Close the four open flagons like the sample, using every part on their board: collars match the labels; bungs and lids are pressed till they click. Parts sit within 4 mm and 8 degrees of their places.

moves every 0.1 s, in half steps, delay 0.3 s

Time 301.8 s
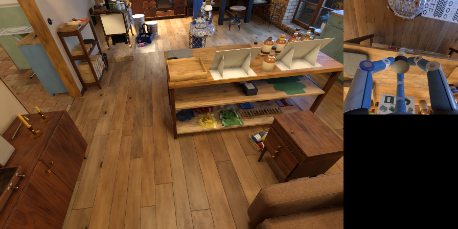C542 R593653835499600500596501473033t500476646i520513646m477512646e629592908

B498450499
B498449499
B498448499
B498446499
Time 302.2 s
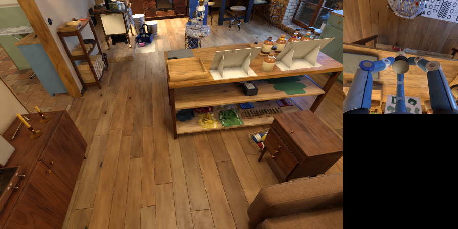C542 R572653835500600500596500473033t500476646i520513646m477512646e609591908

B499445499
B499443499
B498442499
B498441499
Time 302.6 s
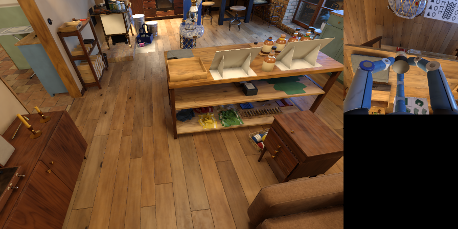C542 R549653834500600500596500473033t500476646i520513646m477512646e586591906

B498440499
B498439499
B498438499
B498438499
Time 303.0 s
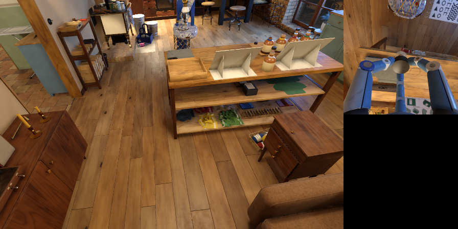C542 R524653833500600500596500473033t500476646i520513646m477512646e561591905

B498437499
B498437499
B498436499
B498436498
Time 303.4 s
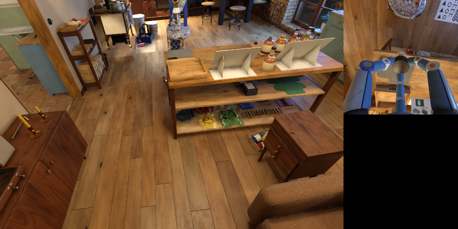C542 R497653831500600500596500472033t500476646i520513646m477512646e535591904

B498436499
B497436499
Ri481488489m521490490 B497436499
B498437499
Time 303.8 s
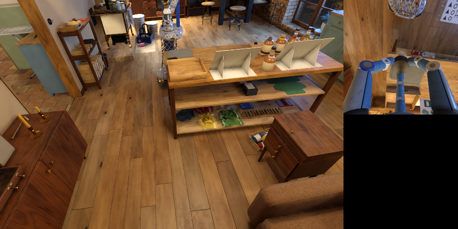C542 R470653830500600500596500472033t500476646i520513646m477512646e507591903

B498437499
B498438499
B498438499
B498439499
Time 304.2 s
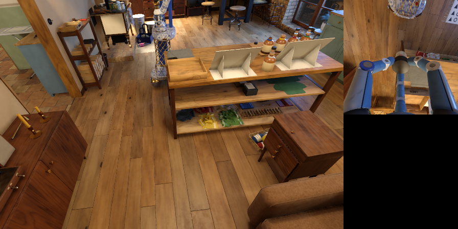C542 R443653829500600500596500472033t500476646i520513645m477512646e480591902

B498439499
B498441499
B498442499
B498443499
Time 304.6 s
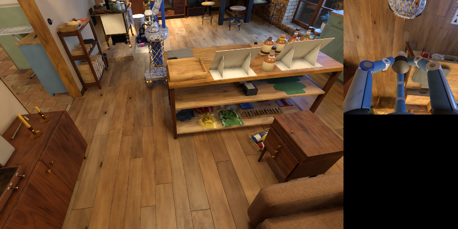C542 R416653829500600500596500472033t500476646i520513645m477512646e454591901

B498444499
B498446499
B499448499
B499450499
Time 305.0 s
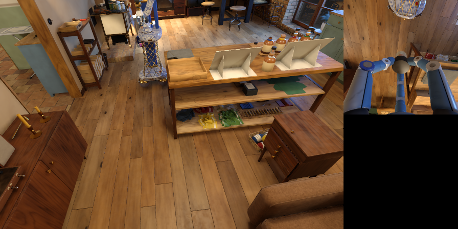C542 R392653828500600500596500471033t500476646i520513645m477512646e430591900

B498451499
B498452499
B499454499
B499457499
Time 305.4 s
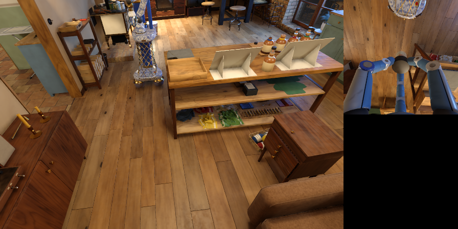C542 R367653827500600500596500471033t500476646i520513645m477512646e408591899

B498459499
B498461499
B499463499
B499465500
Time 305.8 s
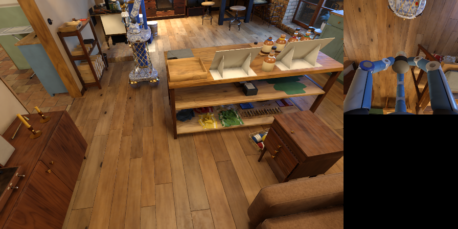C542 R349653827500600500596500471033t500476646i520513645m477512646e389591899

B499467500
B499470499
B499473499
B499475500
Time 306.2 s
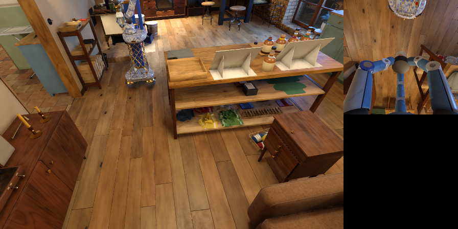C542 R336653827500600500596500471033t500476646i520513645m477512646e374591898

B500478500
B500481500
B499483500
B499485500
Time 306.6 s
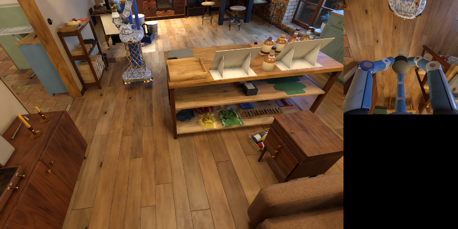C542 R325653826500600500596500470033t500476646i520513645m477512646e364591898

B500488499
B500492499
B500494500
hold
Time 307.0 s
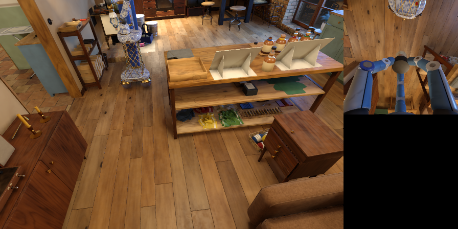C542 R318653826500600500596500470033t500476646i520513645m477512646e357591898

hold
hold
hold
hold
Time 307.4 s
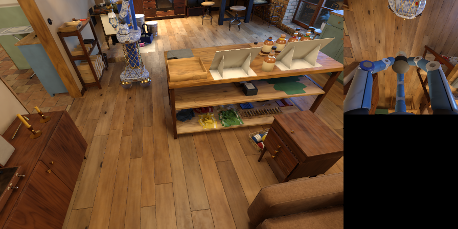C542 R317653826500600500596500470033t500476646i520513645m477512646e356591898

hold
hold
B502500500
B507500500
B515501500
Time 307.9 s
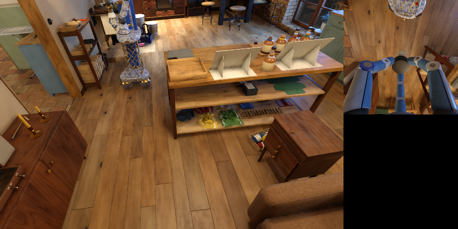C542 R317653826500600500596500470033t500476646i520513645m477512646e356591898

B523502499
B529502499
B535502499
Ri481488490m520489490 B540503500
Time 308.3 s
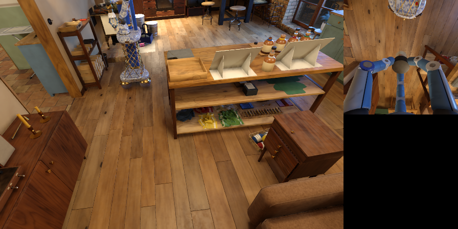C542 R317653822500600499596500470033t500476646i520513645m477512646e356591892

B543503499
B544503499
B543503499
B542503499
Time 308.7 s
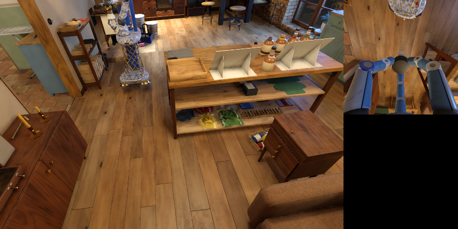C542 R319653807500600500595500470033t500476646i520513645m477512646e358591876

B539503499
B534502500
B527502500
B520501500
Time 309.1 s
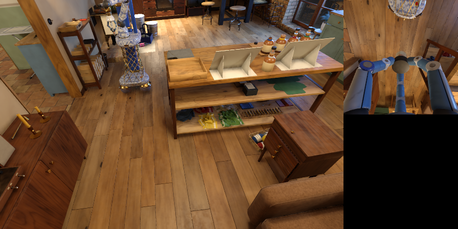C542 R321653789500600500595500470033t500476646i520512645m477512646e360591858

B512501499
hold
B502500500
hold
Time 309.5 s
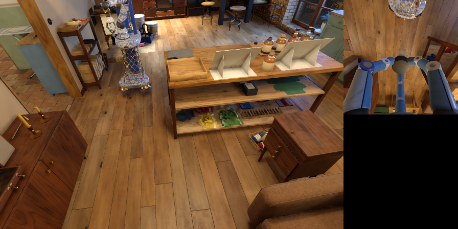C542 R322653778500600500595500470033t500476646i520512645m477512646e361591849

B503500500
B504500500
B504501500
B505501500
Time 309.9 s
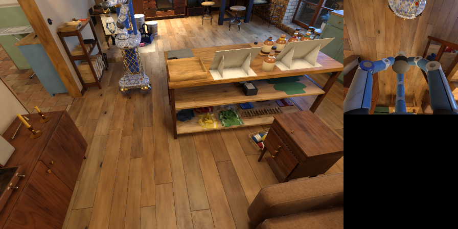C542 R322653777500600500595500470033t500476646i520512645m477512646e361591848

B506500500
B508500500
B508501500
B509501500
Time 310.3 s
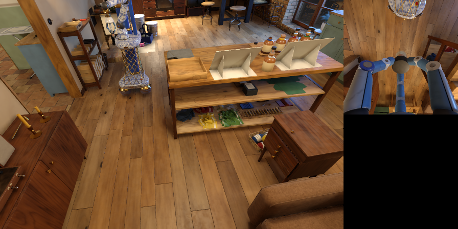C542 R322653775500600500595500470033t500476646i520512645m477512646e361591846

B509500500
B510500499
B511501499
B511501500
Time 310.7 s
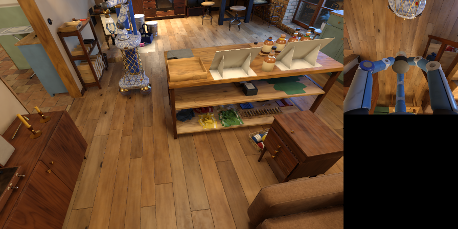C542 R323653772500600500595500470033t500476646i520512645m477512646e362591842

B511501500
B511501500
B511501500
B511501500
